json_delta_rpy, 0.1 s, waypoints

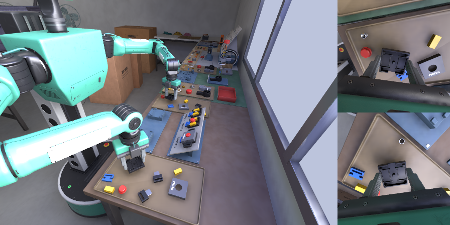R 503 -249 42, 0 0 -100, 68 74 0, 59. L 488 289 44, 0 1 -100, 94 -33 0, 59. Base. Camera 720 -558 521, -23 79 -57, 96 29 3

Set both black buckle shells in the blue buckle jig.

{"right": {"position": {"x": -3.0, "y": 11.6, "z": 12.1}, "rotation": {"roll": 0.0, "pitch": 0.0, "yaw": 3.9}, "grip": 0.45}, "left": {"position": {"x": -1.1, "y": -16.6, "z": 12.3}, "rotation": {"roll": 0.0, "pitch": 0.1, "yaw": -7.0}, "grip": 0.45}, "base": {"forward": 0.4, "left": -0.1, "turn_left": 0.1}}
